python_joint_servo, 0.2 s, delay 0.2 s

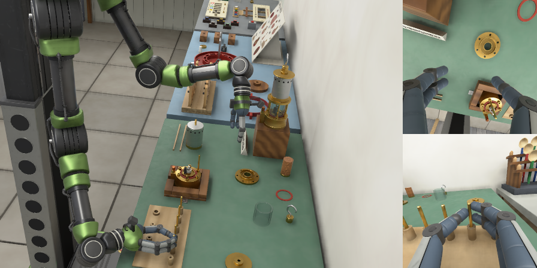R joints 62 -3 60 81 -104 -33, 434 -392 910, 100 7 0, 7 -100 0, 3, tips 0 -10 147, 12 9 148, -12 9 148. L joints -8 23 86 38 -93 116, 609 79 1022, 0 0 -100, 19 -98 0, 74, tips 0 46 145, 12 -45 147, -12 -45 146. Torso joints 759. Base. Camera 532 -1344 1901, -3 84 -54, 99 9 8
right.servo_j([1.089, -0.048, 1.055, 1.420, -1.810, -0.582])
right.gripper.move(0.003)
right.move_thumb(0.000, -0.010, 0.147)
right.move_index(0.012, 0.009, 0.148)
right.move_middle(-0.012, 0.009, 0.148)
left.servo_j([-0.138, 0.403, 1.497, 0.656, -1.617, 2.030])
left.gripper.move(0.074)
left.move_thumb(0.000, 0.046, 0.145)
left.move_index(0.012, -0.045, 0.147)
left.move_middle(-0.012, -0.045, 0.146)
torso.move(0.759)
base.move(0.000, 0.000, 0.000)

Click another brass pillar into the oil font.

right.servo_j([1.092, -0.052, 1.063, 1.420, -1.813, -0.578])
right.gripper.move(0.000)
right.move_thumb(0.000, 0.003, 0.140)
right.move_index(0.012, -0.001, 0.143)
right.move_middle(-0.012, -0.001, 0.143)
left.gripper.move(0.075)
left.move_thumb(0.000, 0.047, 0.145)
left.move_index(0.012, -0.045, 0.146)
